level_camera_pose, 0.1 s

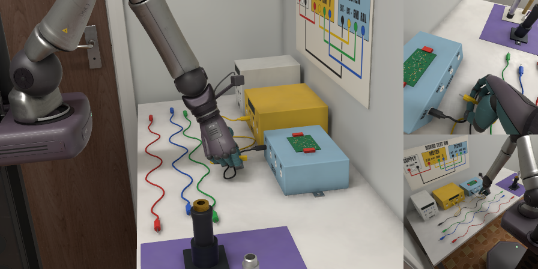R 52 574 1214, 38 83 41, 10 41 -91, 3, tips 18 34 106, 19 58 108, 7 45 63, -10 43 56, -22 42 51. Base. Camera 608, -3 38 93, 100 7 0
R513644554538583541510541409003t500500500i500500500m500500500r500500500l500500500 B500500500

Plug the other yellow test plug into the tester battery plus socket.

R515644554538583541510540409000t501504499i501496498m500499500
